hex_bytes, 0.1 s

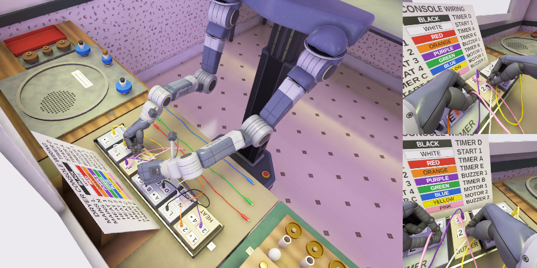R -194 852 575, 12 82 -56, -99 4 -15, 0, tips 13 42 125, 17 51 125, 6 45 63, -10 43 56, -22 42 51. L -144 843 513, -21 81 55, 94 3 33, 0, tips 19 -39 124, 17 -49 124, 6 -45 63, -10 -42 57, -22 -42 51. Base. Camera 920, 5 78 63, 100 -7 0

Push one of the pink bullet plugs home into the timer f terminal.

7FE805803800800800FFF8008008008008008008008008008008008008008008007FF7F9805800800800FFF800800800800800800800800800800800800800800800800800800
